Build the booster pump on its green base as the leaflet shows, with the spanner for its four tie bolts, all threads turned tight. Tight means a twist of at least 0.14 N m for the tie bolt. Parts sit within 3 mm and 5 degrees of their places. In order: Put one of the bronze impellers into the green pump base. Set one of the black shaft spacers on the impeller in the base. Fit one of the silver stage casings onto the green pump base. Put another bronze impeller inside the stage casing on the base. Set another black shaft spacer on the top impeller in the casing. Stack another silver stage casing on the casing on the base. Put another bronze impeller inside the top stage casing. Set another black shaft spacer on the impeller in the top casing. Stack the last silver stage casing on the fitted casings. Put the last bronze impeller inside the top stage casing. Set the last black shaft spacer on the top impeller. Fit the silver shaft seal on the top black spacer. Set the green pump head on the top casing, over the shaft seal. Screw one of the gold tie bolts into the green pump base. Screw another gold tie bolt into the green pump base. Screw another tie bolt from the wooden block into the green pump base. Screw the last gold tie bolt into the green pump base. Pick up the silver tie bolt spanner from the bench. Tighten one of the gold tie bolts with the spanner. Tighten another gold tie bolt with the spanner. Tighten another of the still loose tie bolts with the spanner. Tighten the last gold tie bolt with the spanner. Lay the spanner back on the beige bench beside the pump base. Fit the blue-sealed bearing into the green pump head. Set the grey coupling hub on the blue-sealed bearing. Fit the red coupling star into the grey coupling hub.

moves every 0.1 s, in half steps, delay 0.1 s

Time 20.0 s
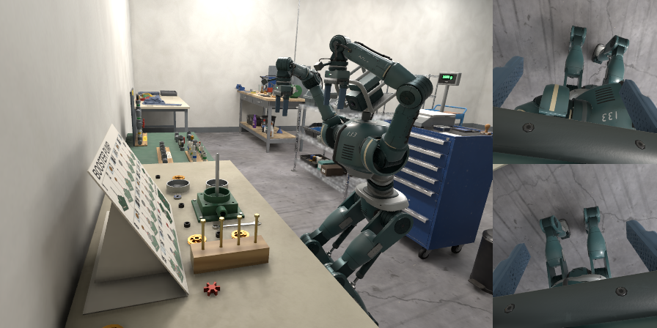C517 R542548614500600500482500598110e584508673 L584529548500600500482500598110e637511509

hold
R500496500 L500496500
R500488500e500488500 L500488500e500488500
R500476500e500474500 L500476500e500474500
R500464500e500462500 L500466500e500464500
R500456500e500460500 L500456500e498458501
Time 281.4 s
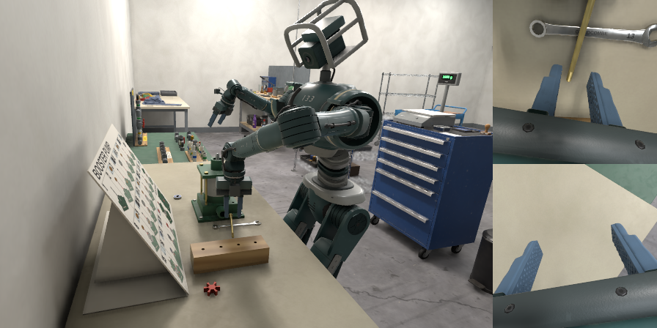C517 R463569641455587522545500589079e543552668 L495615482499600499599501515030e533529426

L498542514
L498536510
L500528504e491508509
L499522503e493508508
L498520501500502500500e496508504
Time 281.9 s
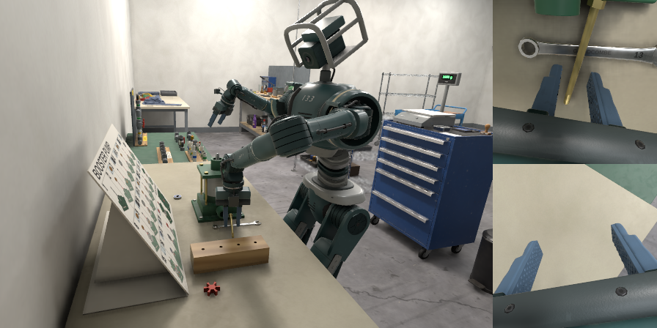C517 R463569641455587522545500589079e543552668 L495625484500600499599500514030e529535429

L500512500
hold
hold
L500500500
L500500500500500500470
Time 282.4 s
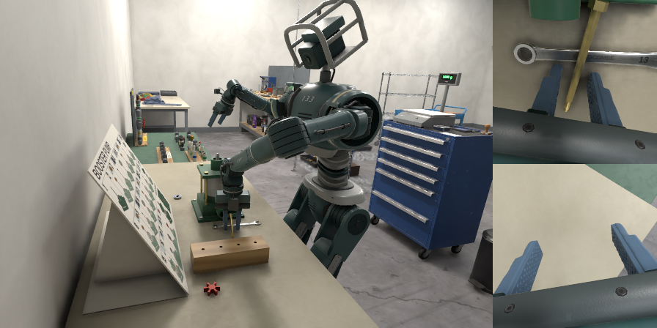C517 R463569641455587522545500589079e543552668 L494628484500600499599500513030e529536430

hold
hold
hold
hold
hold
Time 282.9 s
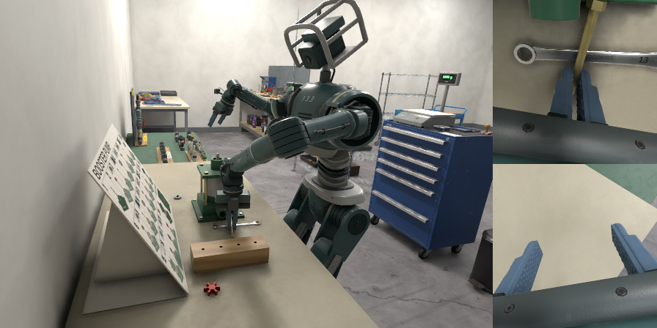C517 R463569641455587522545500589079e543552668 L494628484500600499599500513006e529536430

L499498498
L501488493
L501474484
L502464468500502500500
L499462453500510500500
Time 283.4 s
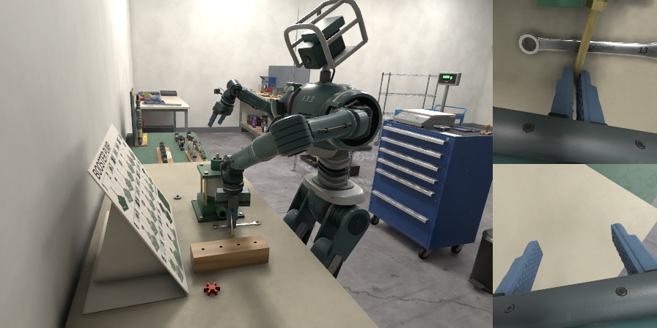C517 R463569641455587522545500589079e543552668 L495624482500600499599501513006e530534428

L484474450498530501500
L469490455496550502500
L458500460496560500500
L455504464495564503500e494496505
L456506466495566503500e492498506
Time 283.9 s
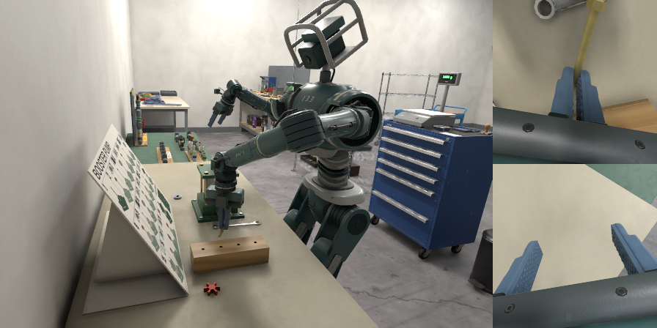C517 R463569641455587522546500589079e543552668 L488620470499600497597500474006e535531424

L457506468496566502500e494502505
L457508468496564502500e494504505
L457510468496562502500e494506505
L470520479496544502500e490510507
L484534490498524501500
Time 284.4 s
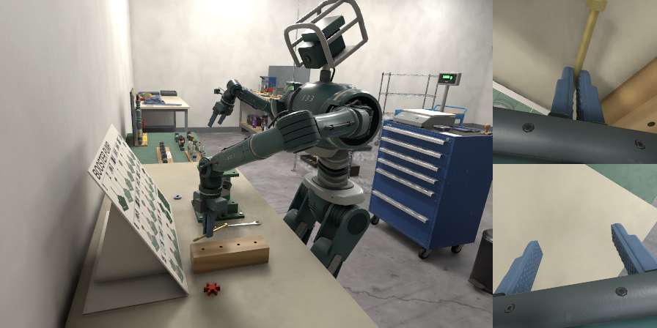C517 R463569641455587522545500589079e543552668 L477622461495600495567500426006e533531425

L496534496
L499524498
hold
hold
L500500500500502500500
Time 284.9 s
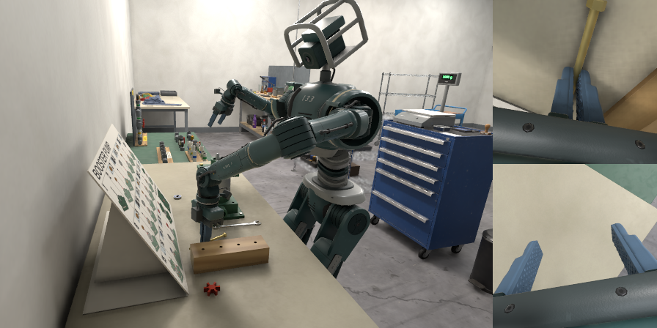C517 R463569641455587522545500589079e543552668 L476628460495600495562499422006e532535427

hold
hold
L500500500500500500534
hold
hold
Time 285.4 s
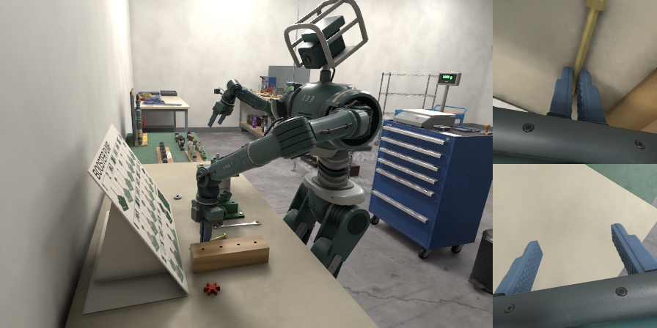C517 R463569641455587522545500589079e543552668 L476628460495600495561499421012e532535427

hold
hold
hold
L500498500
L500484500
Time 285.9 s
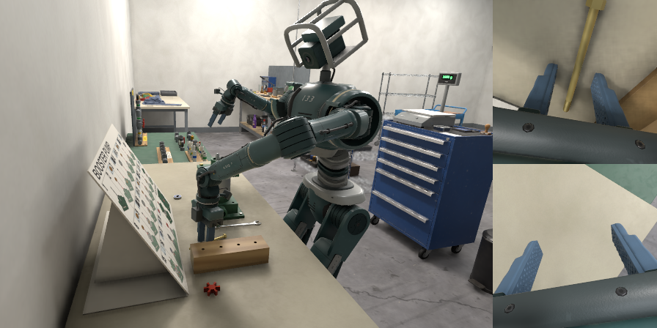C517 R463569641455587522545500589079e543552668 L476628460495600495561499421040e532535427

L501472502499500503500
L512466510490500512500
L526470521484500521500
L536476527478500529500
L542484531476500532500
